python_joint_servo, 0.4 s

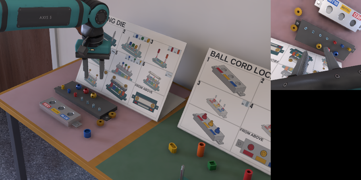R joints 20 0 104 0 76 -42, 616 -202 124, 0 -1 -100, -38 93 -1, 41. Camera -413 -825 837, 77 35 -54, 43 -90 3
arm.servo_j([0.347, -0.003, 1.811, -0.006, 1.330, -0.730])
arm.gripper.move(0.041)

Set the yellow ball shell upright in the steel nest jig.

arm.servo_j([0.320, 0.007, 1.814, 0.001, 1.312, -0.723])
